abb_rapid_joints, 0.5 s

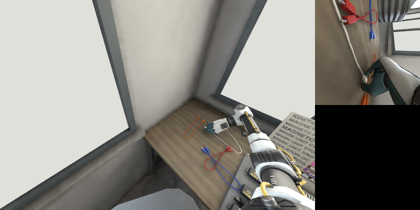R joints 24 53 56 102 -95 -153, 454 -491 13, 64 27 -72, -39 92 0, 12, tips 15 27 124, 15 66 126, 6 43 74, -10 40 66, -21 39 60. Torso joints 343. Base. Camera 109 -28 632, 72 -19 -66, -25 -97 1
MoveAbsJ [24.4,52.9,56.2,102.4,-95.3,-152.6], vmax, fine, tool0;
g_MoveTo 12.3;
Set_thumb [14.7,27.5,124.5];
Set_index [15.1,66.1,125.7];
Set_middle [6.3,43.5,74.2];
Set_ring [-9.7,40.3,65.7];
Set_little [-21.5,39.2,59.6];
Set_torso [343.1];
Set_base [0.0,0.0,0.0];

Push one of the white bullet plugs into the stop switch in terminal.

MoveAbsJ [24.5,52.9,56.1,102.3,-95.3,-152.6], vmax, fine, tool0;
g_MoveTo 4.9;
Set_thumb [14.6,33.3,124.5];
Set_index [15.3,61.9,125.4];
Set_middle [6.3,43.4,74.2];
Set_little [-21.3,39.3,59.6];
Set_base [-0.1,-0.1,0.0];
